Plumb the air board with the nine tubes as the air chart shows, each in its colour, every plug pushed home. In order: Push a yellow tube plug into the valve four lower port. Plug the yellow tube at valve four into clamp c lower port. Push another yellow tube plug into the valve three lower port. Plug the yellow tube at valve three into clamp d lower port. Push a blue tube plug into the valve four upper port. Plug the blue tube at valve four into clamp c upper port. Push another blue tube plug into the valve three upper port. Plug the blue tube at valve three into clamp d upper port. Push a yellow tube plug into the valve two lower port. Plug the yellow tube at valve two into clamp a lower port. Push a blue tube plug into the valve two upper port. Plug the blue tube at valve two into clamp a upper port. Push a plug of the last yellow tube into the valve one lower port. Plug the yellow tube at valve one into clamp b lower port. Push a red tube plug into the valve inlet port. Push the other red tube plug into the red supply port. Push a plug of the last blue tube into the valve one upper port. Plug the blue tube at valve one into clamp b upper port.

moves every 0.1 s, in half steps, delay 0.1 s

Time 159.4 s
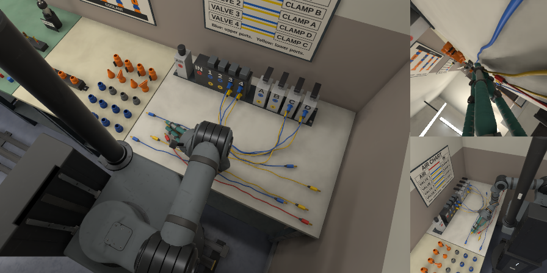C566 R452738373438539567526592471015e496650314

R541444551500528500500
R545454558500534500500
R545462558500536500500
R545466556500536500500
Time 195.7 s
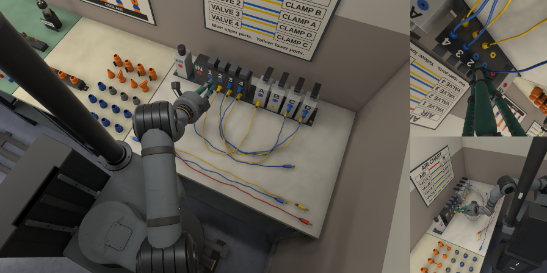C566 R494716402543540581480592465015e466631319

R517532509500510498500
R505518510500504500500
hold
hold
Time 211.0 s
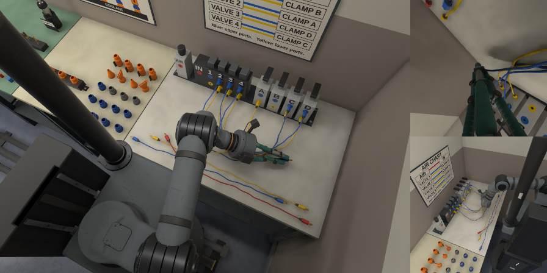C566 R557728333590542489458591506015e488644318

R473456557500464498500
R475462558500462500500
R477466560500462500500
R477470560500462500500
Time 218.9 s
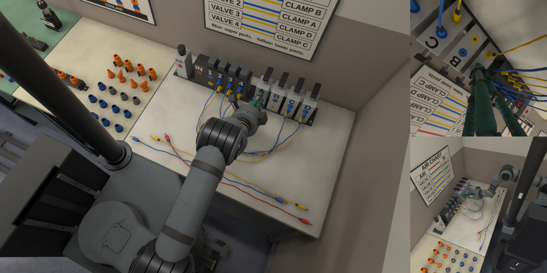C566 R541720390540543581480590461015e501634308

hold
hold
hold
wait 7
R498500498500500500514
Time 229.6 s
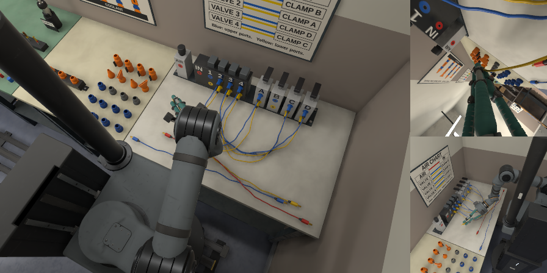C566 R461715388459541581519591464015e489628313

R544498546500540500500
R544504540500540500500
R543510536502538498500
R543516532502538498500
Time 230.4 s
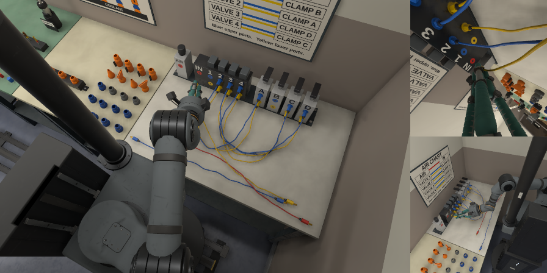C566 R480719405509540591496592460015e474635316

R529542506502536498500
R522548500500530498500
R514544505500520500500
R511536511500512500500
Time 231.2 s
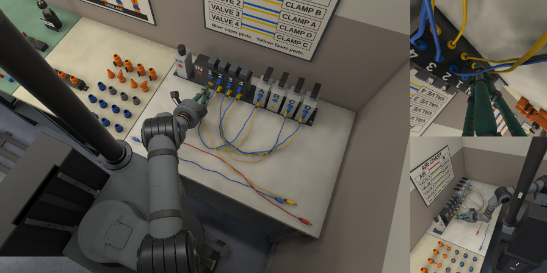C566 R488733408537539584484592464015e465651321

hold
hold
hold
hold
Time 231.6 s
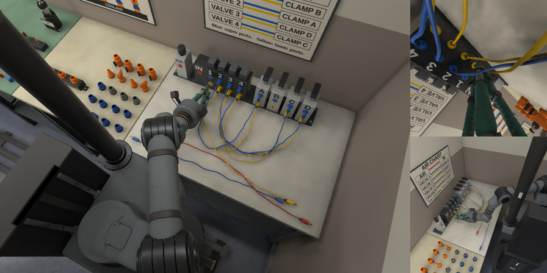C566 R488733408537539584484592464015e465651321

hold
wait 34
R503498506
R505498510500502500500
R505498512
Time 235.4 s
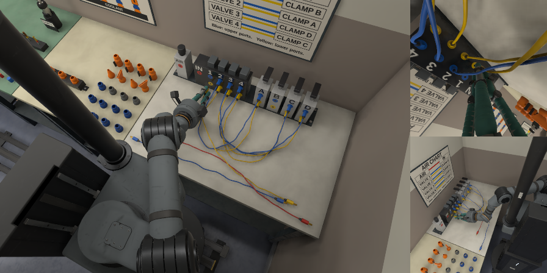C566 R488733408537539584484592464015e465651321

R505498510
R507500509
R507500511
R507500513
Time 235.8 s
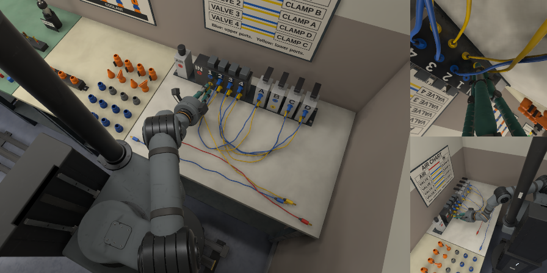C566 R489733411537539584484592464015e466651322

R505500514
R507498515
R510498517
R510498519
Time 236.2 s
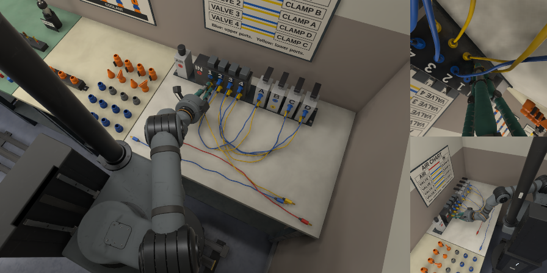C566 R491733413538540584484592464015e467651323

R510498521
R510498519
R507498515
R505498512
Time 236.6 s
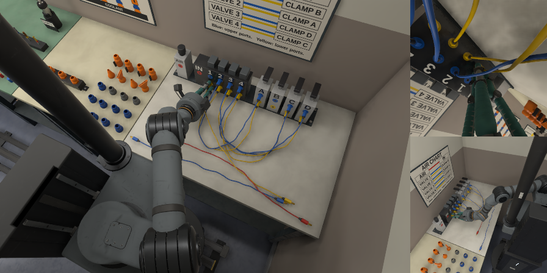C566 R491733414537540583484591463015e467651324

R503500506
R500500500
R498500496
hold
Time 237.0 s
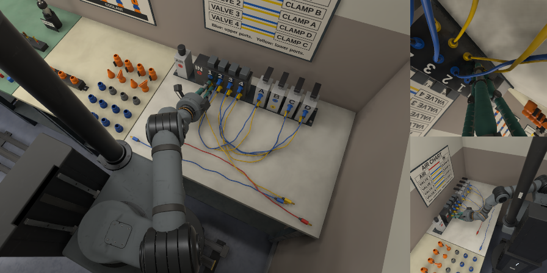C566 R491733414537540584484592464015e467651324

R498500496
hold
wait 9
R498500498500500500514
R500500500500500500512
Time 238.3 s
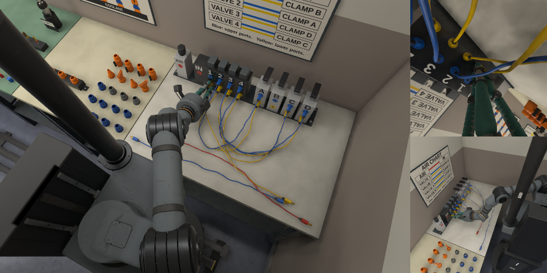C566 R491733414537539584484592464015e467652324

hold
hold
hold
hold
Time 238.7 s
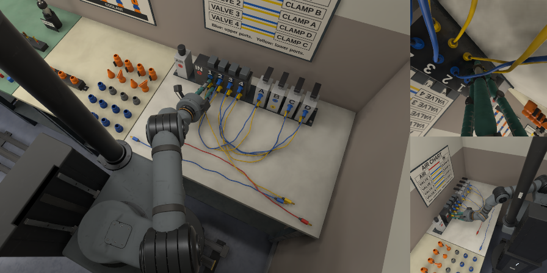C566 R491733414537539584484592464027e467652324

hold
R497482494500502500500
R495460486500504500500
R492436479500508500500
R491422471500512500500
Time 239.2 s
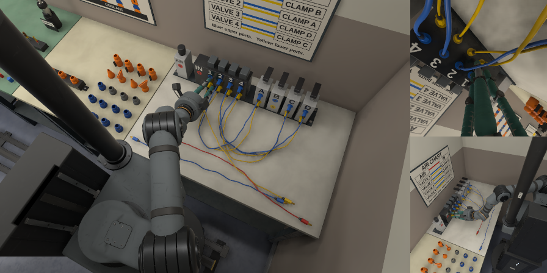C566 R491727412539539583483592465027e466648322

R505428461500520500500
R522448450500528500500e476436506
R538474447500534500500e480456524
R548492450500538500500e483484516
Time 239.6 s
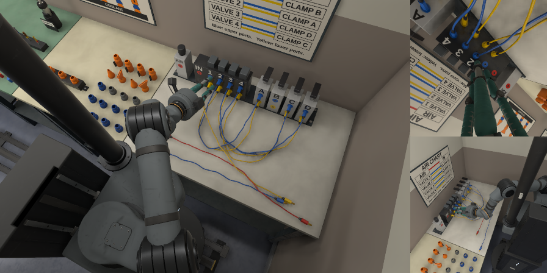C566 R493713403551539576477592468027e461633320

R551498445500542500500e485504507
R547500440500540498500
R543500436498540498500
R542504432498540500500e491502513
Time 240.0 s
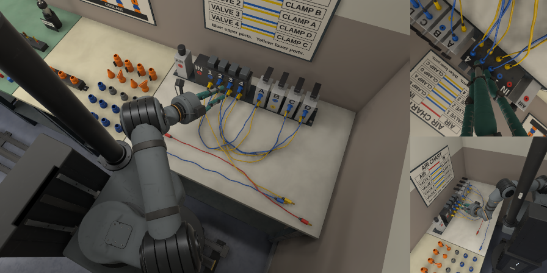C566 R503713391570540559469592475027e459631322

R540504428500540500500e493498515
R539504422500540500500e497502510
R537504418500540500500e501500506
R535506415500540500500
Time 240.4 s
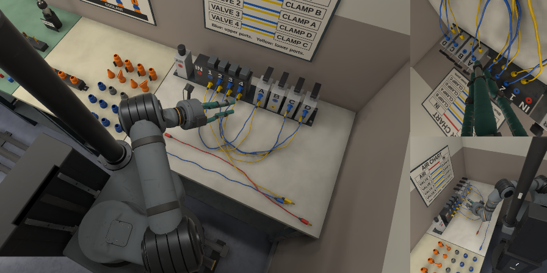C566 R512714375584541537463591484027e457630323

R535506413500540500500
R534508411498540500500
R535510413498540500500
R537512414500540500500
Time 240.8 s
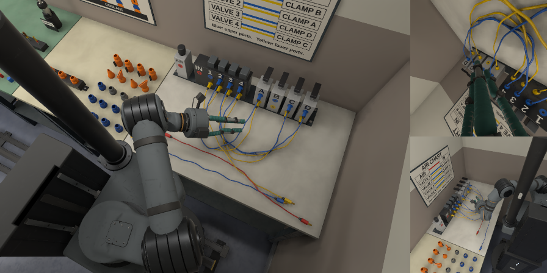C566 R520715357590541512459591495027e459631324

R539514418500538500500
R541514420498538500500
R541514420498540500500
R541516422500540500500
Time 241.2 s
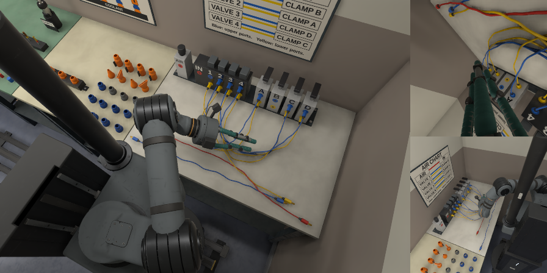C566 R529718340590542486459591507027e465633325

R541518422500538500500
R539516422500536500500
R537518422500536500500
R538524426500536502500
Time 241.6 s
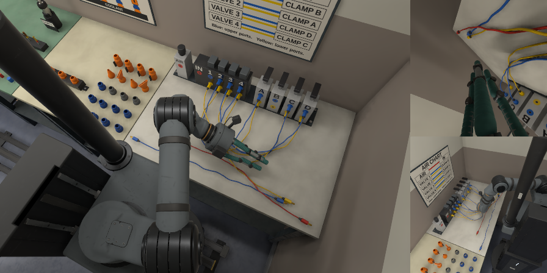C566 R538721323582542462462591518027e475637326

R535536439500534502500
R528548451498530500500
R519548470500520500500
R511540485500512500500
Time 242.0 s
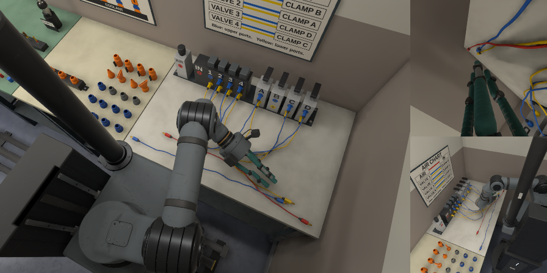C566 R545730310570542442467591526027e488644327

R503522494
Re499508492
R500500502
hold
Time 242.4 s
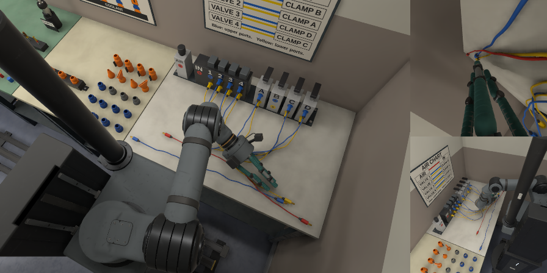C566 R546734309568542440468591527027e491650327

hold
hold
hold
hold
R509502491
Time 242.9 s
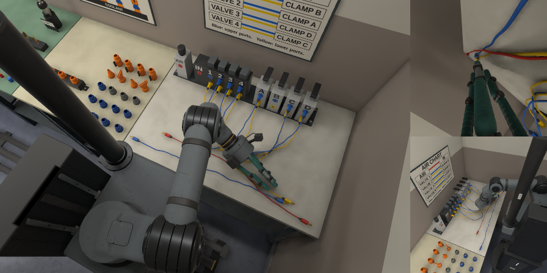C566 R546734309568542440468591527027e490650327

R522504480
R535506465502502500500
R543510458
R541514460
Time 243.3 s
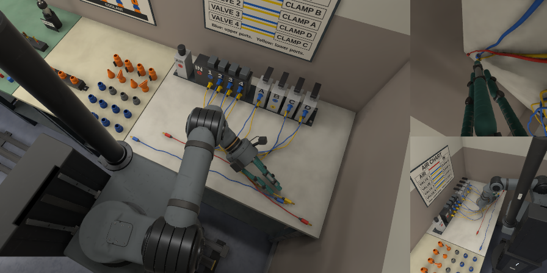C566 R550735305568542440468591528027e494651324

R537516467
R528516477
R517518488
R510520495
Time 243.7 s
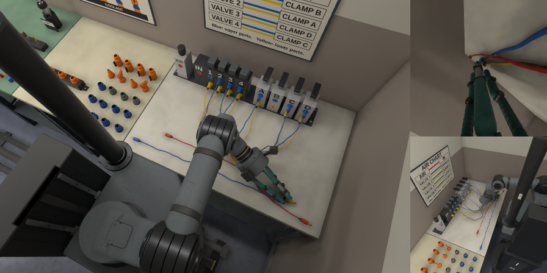C566 R557737299568542440469591528026e500653320

R508520499502500502473
R506520501
R506524499e497514490
R506524499
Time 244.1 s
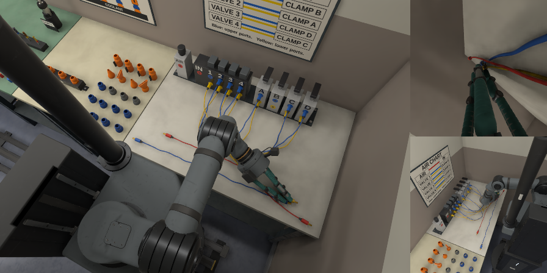C566 R558738298568541439468591526019e501654320

hold
R506522497506500501500
hold
hold
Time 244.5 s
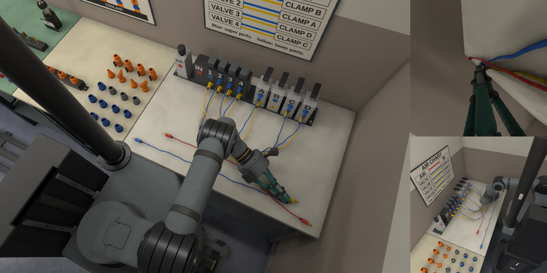C566 R558739298568540439469592526002e500656319

R504518502506500501525
R502514504
R493508513
R480502524
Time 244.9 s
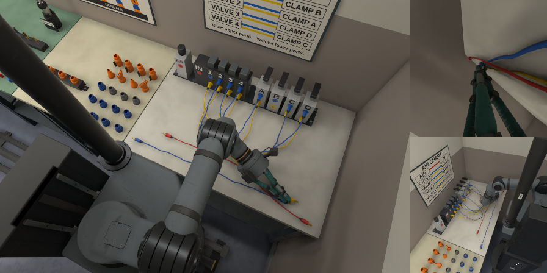C566 R558739298569540439469592526007e500655319

R461492541
R450480549
R455476542
R470482527
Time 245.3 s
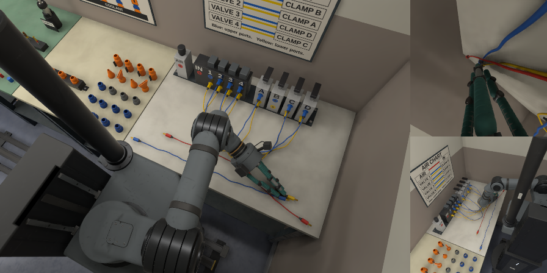C566 R551737305568542440468591528026e495652324

R485492513500502502500
hold
hold
hold
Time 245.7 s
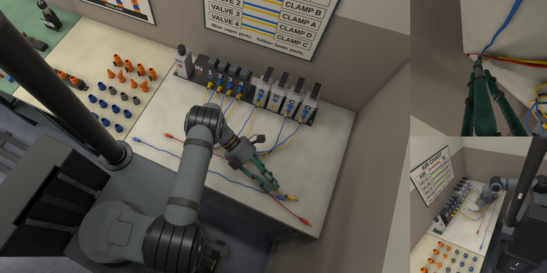C566 R547734308568543440468590528027e492650326

hold
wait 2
R513502493500500498500
R527502484498500496500
R540504470
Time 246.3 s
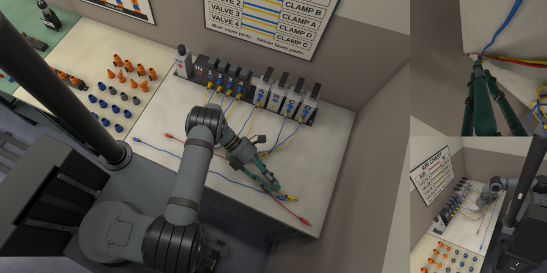C566 R549734307568542440469591528027e492650326

R547506464498500498500
R545512464498500498500
R538518473e522524476
R527520484e514524479
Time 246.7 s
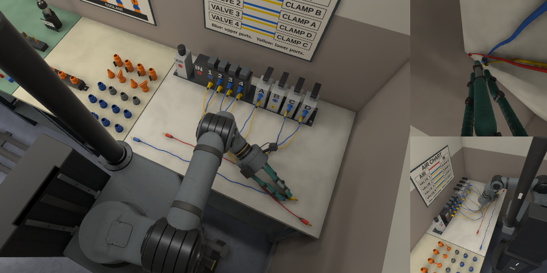C566 R558736300568540439470592526027e499653322

R515518491
R508514497
R502514500500500500473
R502516500
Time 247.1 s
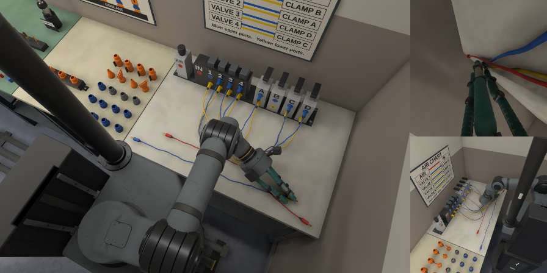C566 R561739299569539439471592526027e502657319

R502520500
hold
hold
hold
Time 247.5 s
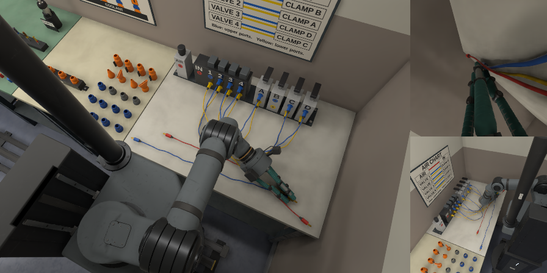C566 R562739299570537439471593524020e502658320

hold
hold
hold
hold
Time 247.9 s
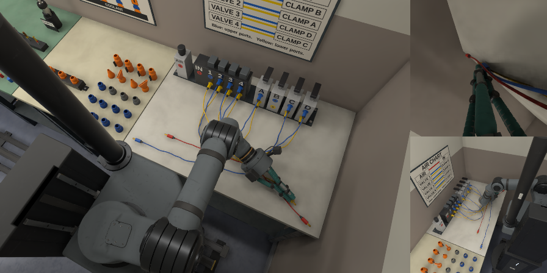C566 R562739299570537438472593524002e502659320

hold
hold
R496516498505502506526
R492512501
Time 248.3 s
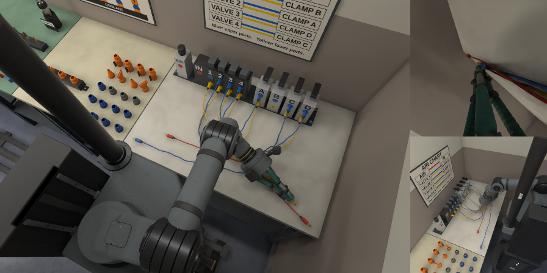C566 R562739299570537438472593524002e502659320

R483508512
R470502523504502504500
R455492540
R450482549
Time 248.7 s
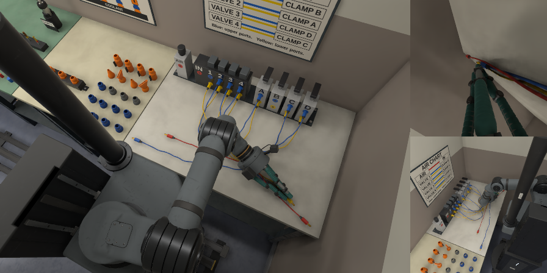C566 R558739301569539438471592526024e500657321

R456480544
R468484529
R483492514
hold
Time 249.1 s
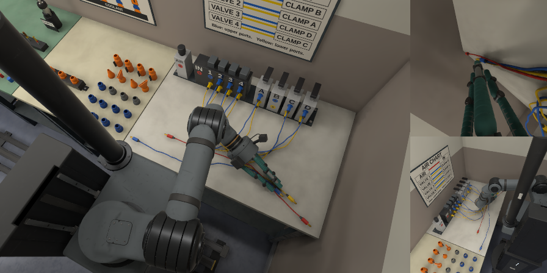C566 R550735309568540439470592526028e494653327

hold
hold
hold
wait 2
R517502488502492502500
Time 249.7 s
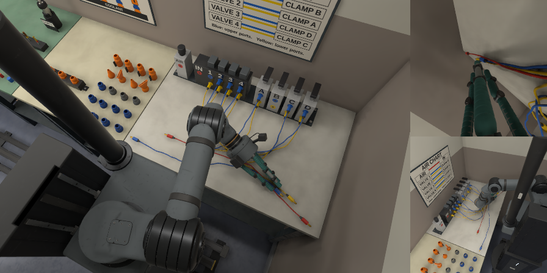C566 R549735309568540439470592526028e493653328

R536504475502486502500e515492461
R551508461502486502500
R555512459502490502500
R541518468502494502500
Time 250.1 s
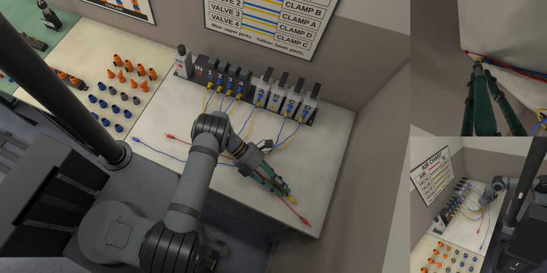C566 R558736303572541445467591525028e496652322

R524522480
R509518489
R502512496500500500472
R500510500
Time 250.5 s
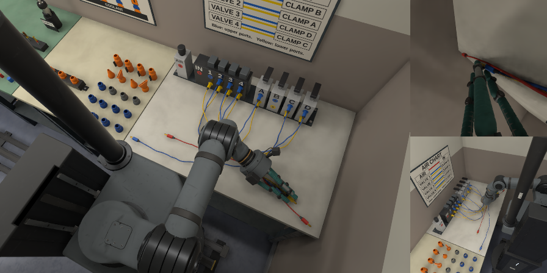C566 R563740300573542446466591525028e500654317

R500510500
R500510498
R500508498502500502500
hold
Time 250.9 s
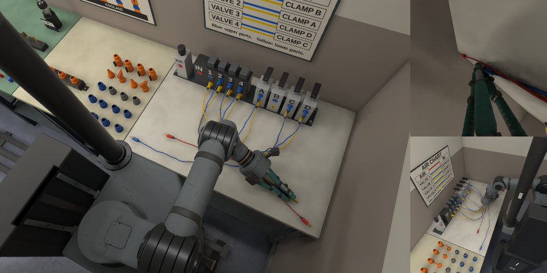C566 R562741300573541446467591525016e500656318

hold
hold
hold
hold
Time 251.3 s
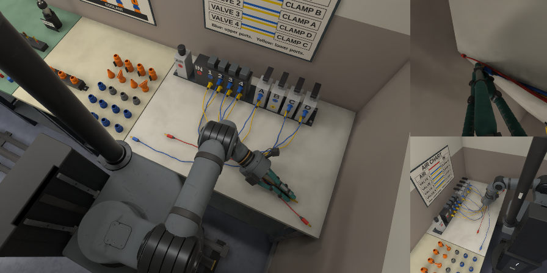C566 R562741300574542446467591525015e500656317

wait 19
R494488505500496502500
R487468513500490502500
R482446526500482500500
R479438534500476500500
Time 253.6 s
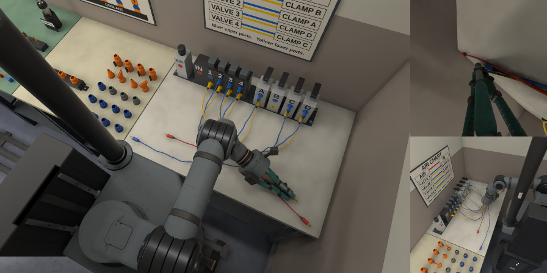C566 R561738301575543450465591524015e499651317

R484446544500470500500
R492458549498468500500e466460483
R497466552498466498500
R497468554500464500500
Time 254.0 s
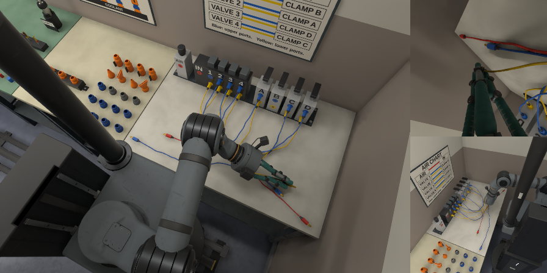C566 R558726310584543467460590516015e491639314

R497470560500462500500
R502472566500464500500
R506474572500464500500
R509476576500462500500
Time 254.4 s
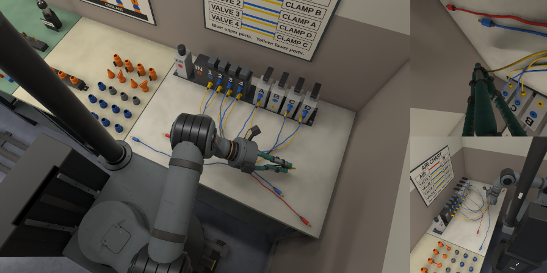C566 R557719323590542491458591504015e487632311

R507480578500462502500
R505484576500462502500
R504488572500462500500
R504490570500462500500
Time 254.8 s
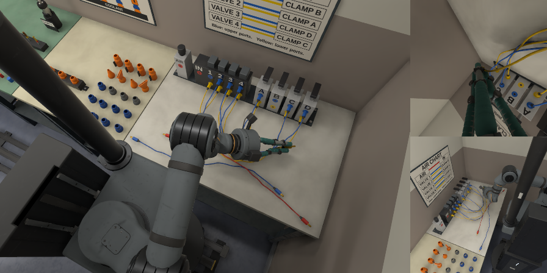C566 R558715340589543515458590492015e488628309

R502494566500462502500
R499498562500462502500
R499500558502462502500
R497502554502462502500
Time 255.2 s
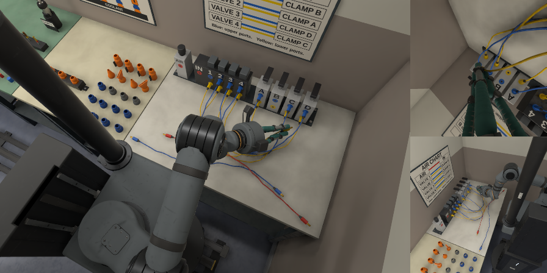C566 R558714354581543539462590480015e492626306

R492508549500462502500
R490512545500462500500
R489514539500462502500
R487514535500462502500
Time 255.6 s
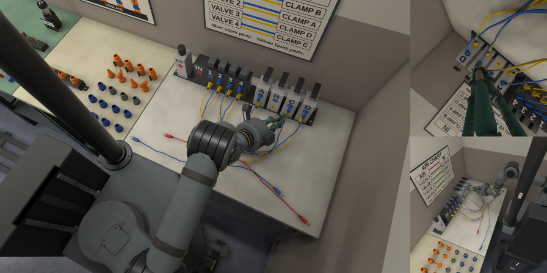C566 R556715366567543560468590470015e498627302

R483512530500462502500
R480516524500462502500
R481530518500466502500
R485544513500470502500
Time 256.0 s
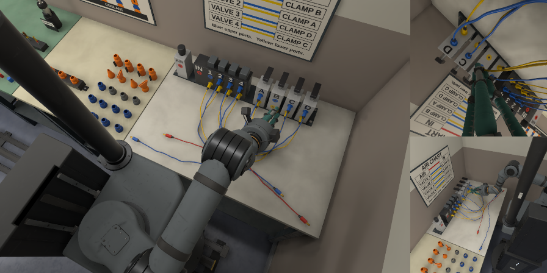C566 R552718372548544576477590462015e506630298

R493554513502478500500
R501556512502488500500
R505548512500494500500
R507536509498496500500
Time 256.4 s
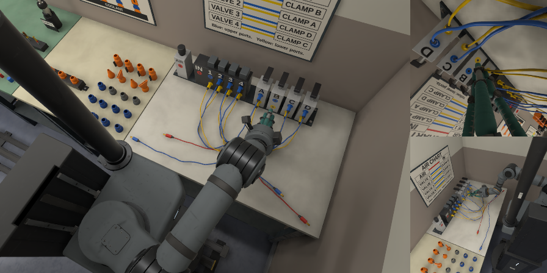C566 R550728375535544583483590460015e512640298

R505520506
hold
hold
R500500500
